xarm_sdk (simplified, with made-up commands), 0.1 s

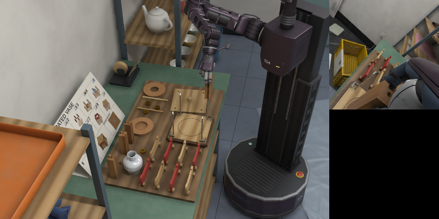R 440 -124 290, 3 2 -100, 86 50 4, 25, tips 13 20 104, 20 58 106, 5 58 105, -9 36 47, -19 35 43. Base. Camera 1597 851 1468, -50 -55 -67, -72 69 -4
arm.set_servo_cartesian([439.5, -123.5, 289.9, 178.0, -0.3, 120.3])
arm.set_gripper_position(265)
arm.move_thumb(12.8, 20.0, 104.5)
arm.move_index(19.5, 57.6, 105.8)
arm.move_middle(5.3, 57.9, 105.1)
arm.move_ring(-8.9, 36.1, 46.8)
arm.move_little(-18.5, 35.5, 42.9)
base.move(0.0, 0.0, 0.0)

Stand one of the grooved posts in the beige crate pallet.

arm.set_servo_cartesian([431.8, -121.8, 281.9, 176.3, 1.6, 120.2])
arm.set_gripper_position(104)
arm.move_thumb(13.8, 36.2, 100.5)
arm.move_index(18.6, 48.9, 103.7)
arm.move_middle(4.8, 50.9, 102.3)
arm.move_ring(-9.0, 36.3, 46.5)
arm.move_little(-18.1, 35.1, 43.1)
base.move(-0.1, -0.1, 0.0)
